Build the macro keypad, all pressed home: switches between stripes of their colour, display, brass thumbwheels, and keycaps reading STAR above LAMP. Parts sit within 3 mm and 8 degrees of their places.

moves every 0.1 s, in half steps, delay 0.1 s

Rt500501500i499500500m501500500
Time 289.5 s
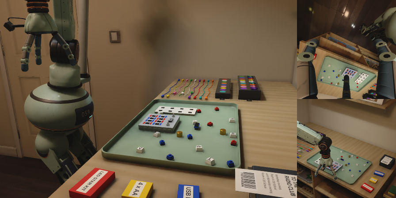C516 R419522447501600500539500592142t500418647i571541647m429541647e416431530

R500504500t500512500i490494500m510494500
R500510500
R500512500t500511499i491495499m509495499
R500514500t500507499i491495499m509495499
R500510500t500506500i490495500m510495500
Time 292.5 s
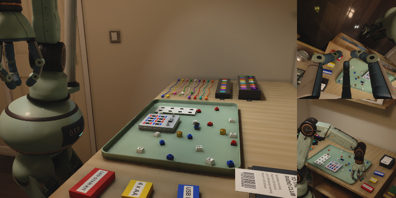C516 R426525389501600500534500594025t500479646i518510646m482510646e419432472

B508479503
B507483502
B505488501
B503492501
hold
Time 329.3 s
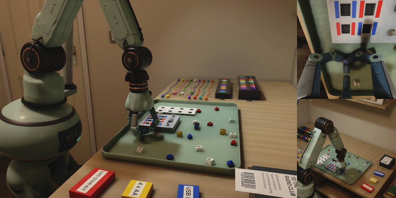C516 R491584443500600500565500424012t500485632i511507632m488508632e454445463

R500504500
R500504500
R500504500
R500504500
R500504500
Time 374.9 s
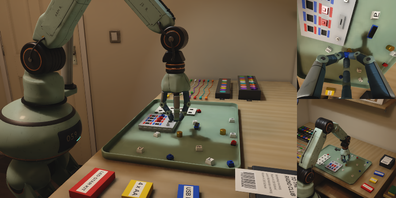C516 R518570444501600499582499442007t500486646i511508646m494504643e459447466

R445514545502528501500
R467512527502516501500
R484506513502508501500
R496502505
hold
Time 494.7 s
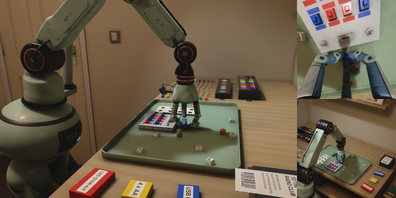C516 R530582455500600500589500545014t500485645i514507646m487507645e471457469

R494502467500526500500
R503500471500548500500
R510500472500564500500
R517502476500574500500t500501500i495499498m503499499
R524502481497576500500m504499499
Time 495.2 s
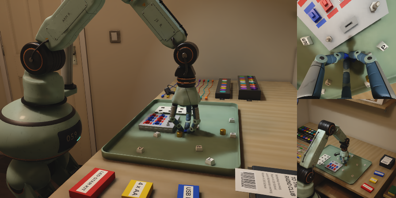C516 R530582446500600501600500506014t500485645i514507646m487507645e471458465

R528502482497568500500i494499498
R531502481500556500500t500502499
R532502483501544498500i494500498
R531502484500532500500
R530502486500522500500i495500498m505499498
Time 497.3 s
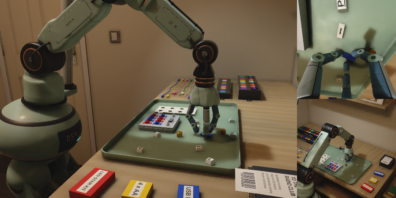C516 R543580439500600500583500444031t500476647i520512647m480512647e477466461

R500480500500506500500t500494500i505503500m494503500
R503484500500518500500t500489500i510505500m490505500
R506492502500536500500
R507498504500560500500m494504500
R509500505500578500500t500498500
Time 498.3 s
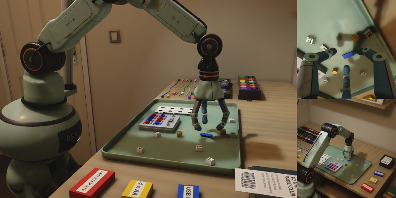C516 R547576440500600500491500400057t500463647i532518647m468519647e477466462

R507504504500570500500
R506504502500550500500
R504504501500530500500
R502502501500514500500
hold
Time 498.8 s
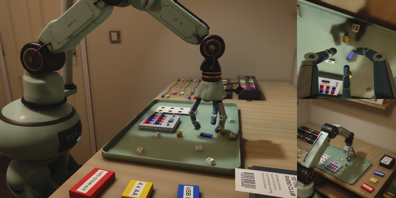C516 R548577441499600500444500417057t500463647i532518647m468519647e478468462

hold
hold
hold
R497506500498502499500
R493512502500502497500
R495518503
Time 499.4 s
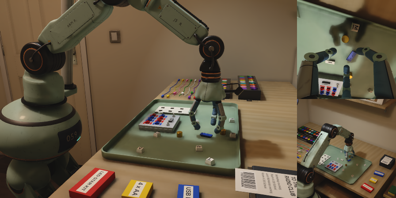C516 R548578441500600500443500418057t500463647i532518647m468519647e478468463

R497520500
R500520500
R501514498t500506500i494497500m505497500
R500508500t500512500i489494500m511494500
R500504500t500512500i489494500m511494500
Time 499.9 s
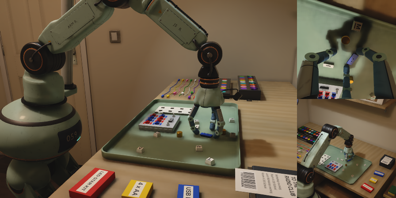C516 R547582441501600500443500418054t500466647i530517647m469518647e479469462

Rt500506500i494497500m511494500
Rt500502500i498499499m503498499
Rt500502498i494497497m507496497
Rt500503498i493496497m508495496
Rt500504499i493496498m509495497
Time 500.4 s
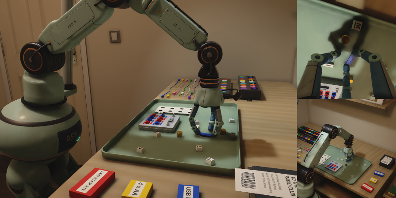C516 R547582441500600500443500418038t500476646i523512646m473515647e479469462

hold
Ri493498498
hold
hold
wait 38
R500502500503500500500
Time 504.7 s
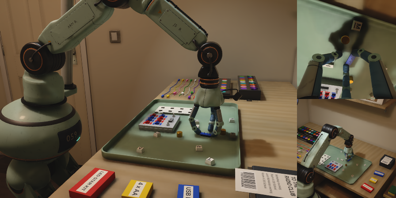C516 R547582441501600500443500418034t500479645i522510646m473514646e479469462

R497500497516500490500
R494498495533500478500
R489496488552500468500
R487494484565498458500
R488494480569500453500
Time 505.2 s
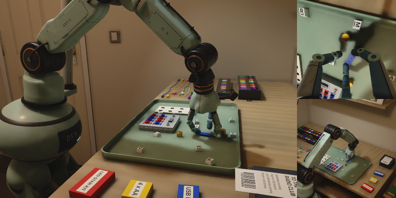C516 R546581440518594528446533422033t500479645i523509646m474513646e475467455

R488496477570500452500
R489498478569500453500
R489500478561500457500
R491500482538502472500
R492500488
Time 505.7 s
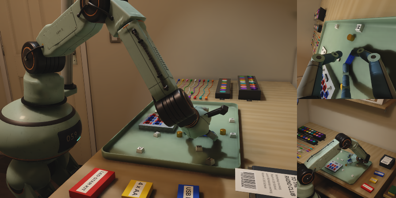C516 R544579436549550571472586458032t500479645i522509646m475512646e472481433

R494500492
R494504492
R495504493
R497504495
R498504496
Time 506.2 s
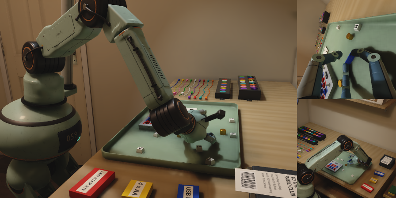C516 R542579434551547572474588461032t500479645i522509646m475512646e471484430

R497504497i494500498
R498502499t500496500i498503499m503501499
Rt500489501i505507500m497504500
Rt500485501i510509501m493507501
Rt500488501i510509501m493507501
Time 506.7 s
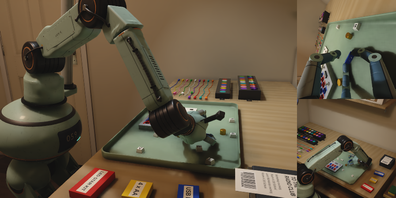C516 R542580433551547572473588461039t500473646i524512646m474513646e471485429

Rm493506501
Rm493506501
Ri504505500
Rm494507501
Ri504505501m494507501
Ri504506501m493507501
R500500500m493508501
R500496500i504506501
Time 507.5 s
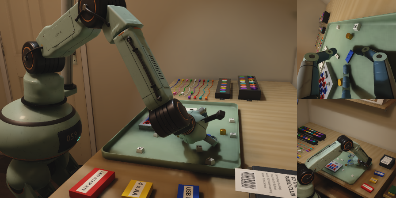C516 R542579433551547572474588461054t500463647i531516646m470516646e471485429

R500488500m494508501
R498484499i503504501
R498488499i500499500m500501500
R500494500i498497500m504496500
Rm505495500
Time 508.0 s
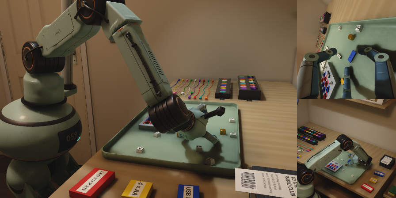C516 R542577433551547572473588461065t500463647i535522647m463524647e470483430

Rm504495500
hold
R500498500496500502500
R500496500493500505500
R502494501488500508500
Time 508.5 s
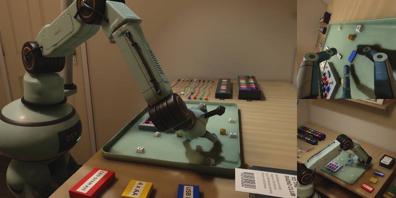C516 R542576433550548572473588460058t500463647i533519647m468518647e470482430

R502496501480500512500
R500494503475498518500
R500494503471500520500
R503494503471500520500
R502494501471500520500
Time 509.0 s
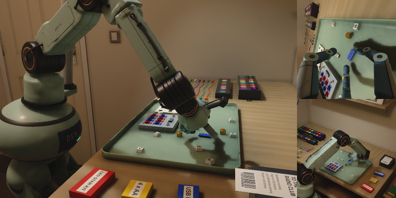C516 R542575433542567561462574445058t500463647i532519647m468518647e469473437

R502494501471500520500
R500494503471500520500
R502496504468500520500
R503498503468500520500
R503498503471500520500
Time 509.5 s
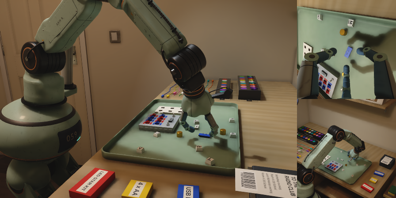C516 R542575433527588539450548428058t500463647i532519647m468518647e469465447

R503498503471500520500
R503498503471500520500
R502498504471500520500
R500500503472502518500
R502500501476502514500
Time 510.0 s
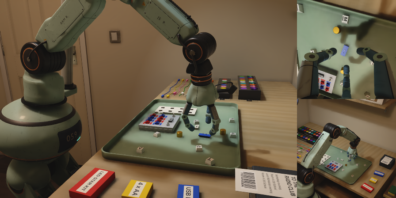C516 R542574433509599514444517419058t500463647i532519647m468518647e472463455

R503500500484500510500
R500500500489500507500
R500500500495500503500
hold
hold
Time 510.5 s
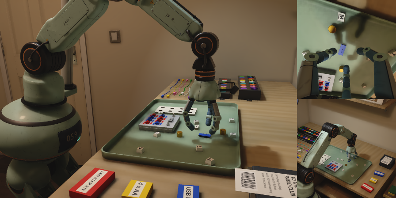C516 R542574433501600500443500418058t500463647i532519647m468518647e474464459

hold
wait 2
R499500502502496501500t500505500i495497500m505497500
R501500506500482503500
R505500509500464500500t500505500i495497500m505497500
R509500518500442500500i497498499m504498499
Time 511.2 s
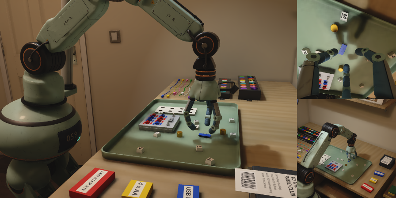C516 R542574434500600500452500413049t500468647i529517647m472516647e474464459

R509500523500424500500t500505499i494496498m507496498
R511502527500412500500t500501500i499499500m501500500
R510502529500408500500m499501500
R510508526502414501500
R509512523502426501500
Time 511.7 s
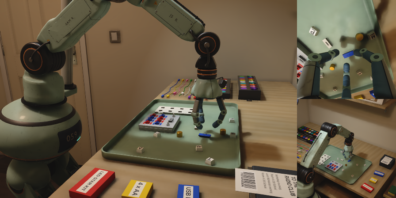C516 R545575441500600500525500403043t500470646i526515647m475515646e476464462

R507514516500448500500
R504510508500468500500
R502506504
R502502501501496498500
hold
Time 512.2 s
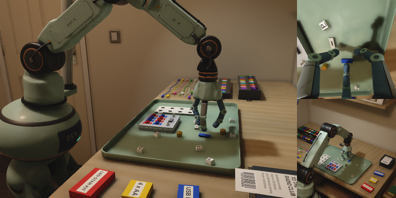C516 R546577444499600500557501418044t500470647i526515647m474515646e477466464

hold
hold
R500502500
R501504498499498502500
R503504497
R501504498
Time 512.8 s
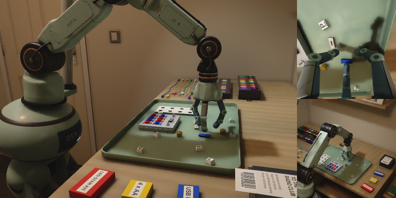C516 R547578444499600500558500419044t500470647i526515647m474515646e478467464

R500506500
hold
R500504500
hold
R500500500
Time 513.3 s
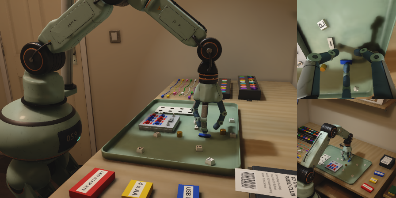C516 R547579444499600500558500419043t500470647i526515647m475515646e478467464

Rm499500501
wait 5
Rm498500500
R500500497500500497500
R498500496
R497500495
R497500495m499501501
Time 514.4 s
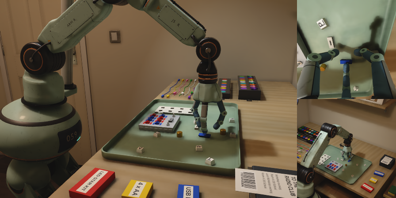C516 R546579443501600500558499419044t500470647i526515647m474515646e478467463

R496500492
R496502492m498501501
R496502492m500501500
R498502493m501500500
R498502493
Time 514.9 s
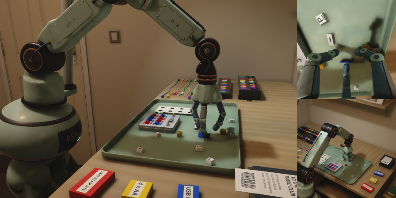C516 R545579441501600500558500419045t500470647i526515647m473516647e477466463

R496502492
R495504493
R498504493
R498506493
R496508492m500500499
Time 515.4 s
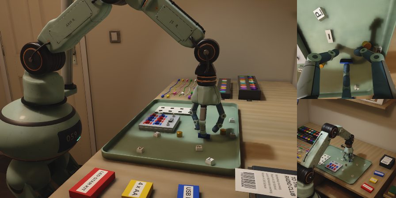C516 R545580439501600500558499419044t500470647i526515647m474515647e477467462

R496508492
R497506495
R497506495
R498504493
R498502493
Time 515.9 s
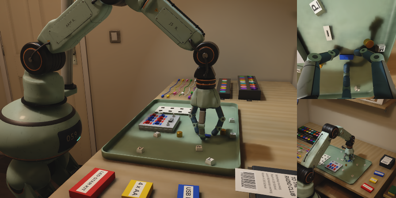C516 R544582437500600500558500419044t500470647i526515647m474515646e477467461

hold
R498500499
hold
hold
R502492501
R502484504502500501500
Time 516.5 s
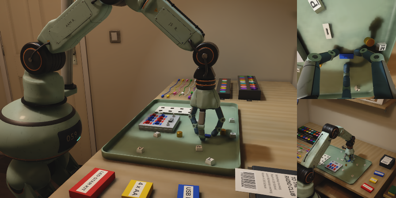C516 R543582436501600500558499419044t500470647i526515647m474515646e477467460

R502482507
R505484512
R511488522
R513494529
R513500531
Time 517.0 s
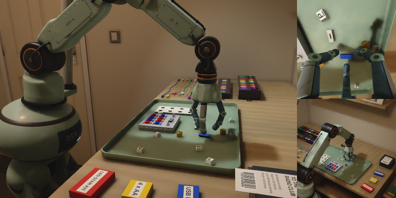C516 R545578440500600500558500419044t500470647i526515647m474515646e477466462

R514502530
R509506520
R504510511
hold
R500502497
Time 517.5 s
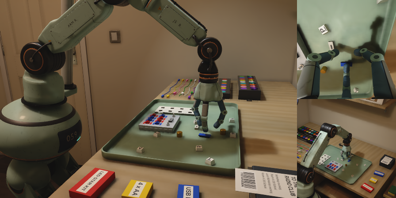C516 R548579446500600500558500419044t500470647i526515647m474515646e478467465

R498500493
R496500492
R496500492
R496500492
R496500492
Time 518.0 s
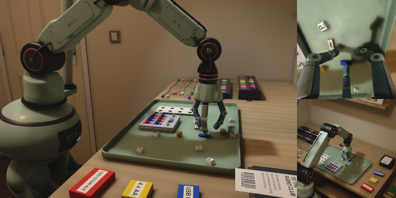C516 R547579444500600500558500419044t500470647i526515647m474515646e478467464

R496500492m500500501
R496500492
R498502493m499500501
R497502495
R497500495
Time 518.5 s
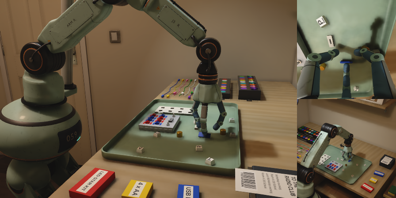C516 R546579442500600500558500419044t500470647i526515647m474515647e478467463

R497500495
hold
hold
hold
hold
